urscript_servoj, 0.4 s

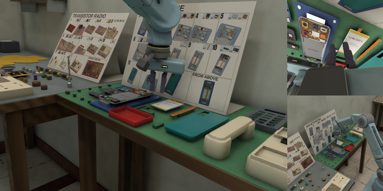R joints 28 40 17 84 -24 65 -61, 621 -151 52, 5 10 -99, 52 -85 -6, 18. Torso joints 388. Camera 104 -597 222, 70 66 -28, 69 -72 4
servoj([0.4831, 0.7014, 0.3000, 1.4726, -0.4110, 1.1371, -1.0560])
rq_move(190)
set_torso([0.388])

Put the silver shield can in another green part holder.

servoj([0.5342, 0.6999, 0.4114, 1.4995, -0.4178, 1.1332, -1.3087])
